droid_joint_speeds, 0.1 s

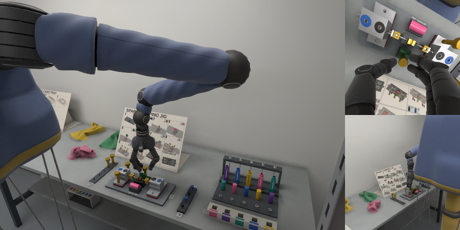R joints 75 50 -111 123 -67 -25 49, 504 -253 887, -1 0 -100, -35 94 1, 28, tips 0 -26 177, 15 25 178, -15 24 178. Torso joints 916. Base. Camera -276 -783 1543, 83 40 -38, 42 -91 -3

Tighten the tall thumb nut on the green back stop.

[0.14, -0.06, -0.18, -0.01, 0.08, 0.05, -1.77, 0.82, 0.000, 0.000, 0.000, 0.000, 0.000, 0.000, 0.000, 0.000, 0.000, -0.001, 0.000, 0.000, 0.00]
